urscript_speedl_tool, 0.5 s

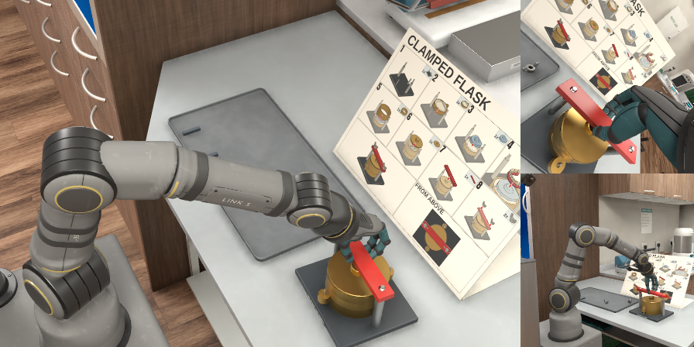R 158 917 711, 1 100 -1, 92 -1 40, 22, tips 13 22 104, 17 57 105, 4 57 105. Base. Camera 1038, 0 72 70, 100 0 0

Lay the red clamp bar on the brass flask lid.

speedl(in_tool([0.000, 0.000, 0.023, 0.00, 0.00, 0.00]), a=5)
rq_move(231)
set_thumb([0.000, 0.000, 0.000])
set_index([0.000, 0.000, 0.000])
set_middle([0.000, 0.000, 0.000])
set_base([0.000, 0.000, 0.000])
